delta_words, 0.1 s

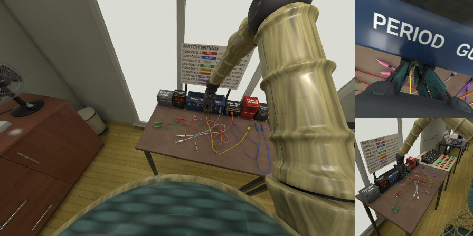R 227 644 668, 0 100 -2, 98 0 -22, 12. Base. Camera 697, 0 74 67, 100 0 0

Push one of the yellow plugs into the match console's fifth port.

R right 2 down 1 away 8 tipaway 1 close 12 B500500500
